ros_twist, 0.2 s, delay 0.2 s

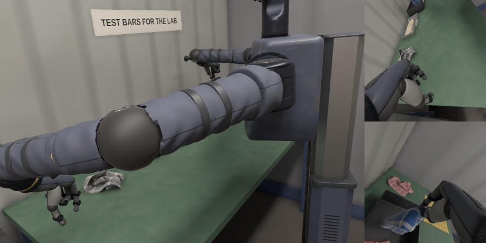R 363 -763 269, -16 -28 -95, -45 -83 32, 0, tips 11 37 124, 18 50 125, 6 45 63, -11 43 56, -22 42 51. L 544 367 134, -7 0 -100, -2 100 0, 21, tips 15 -22 124, 15 -73 125, 6 -43 74, -10 -40 66, -21 -39 59. Base. Camera 83 809 530, 29 -90 -31, -96 -28 -9

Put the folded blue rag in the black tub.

right_twist: {linear: {x: 0.004, y: -0.007, z: -0.055}, angular: {x: 0.04, y: -0.06, z: 0.07}}
right_gripper: {position: 0.000}
right_thumb: {thumb_x: 0.000, thumb_y: 0.000, thumb_z: 0.000}
right_index: {index_x: 0.000, index_y: 0.000, index_z: 0.000}
right_middle: {middle_x: 0.000, middle_y: 0.000, middle_z: 0.000}
right_ring: {ring_x: 0.000, ring_y: 0.000, ring_z: 0.000}
right_little: {little_x: 0.000, little_y: 0.000, little_z: 0.000}
left_twist: {linear: {x: 0.000, y: 0.000, z: 0.000}, angular: {x: 0.00, y: 0.00, z: 0.00}}
left_gripper: {position: 0.021}
left_thumb: {thumb_x: 0.000, thumb_y: 0.000, thumb_z: 0.000}
left_index: {index_x: 0.000, index_y: 0.000, index_z: 0.000}
left_middle: {middle_x: 0.000, middle_y: 0.000, middle_z: 0.000}
left_ring: {ring_x: 0.000, ring_y: 0.000, ring_z: 0.000}
left_little: {little_x: 0.000, little_y: 0.000, little_z: 0.000}
cmd_vel: {linear: {x: 0.000, y: 0.000}, angular: {z: 0.00}}
